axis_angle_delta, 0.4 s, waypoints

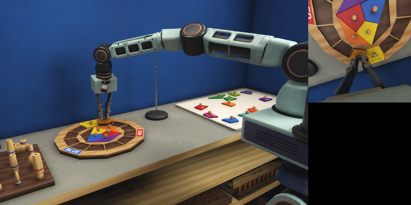R 674 360 57, 21 -1 -98, 9 100 1, 12. Base. Camera -357 744 448, 81 -51 -30, -53 -85 -2

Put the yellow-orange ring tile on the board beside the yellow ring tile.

position: 0.1 -0.1 -0.7; gripper: 0.0
base: 0.0 0.0 0.0
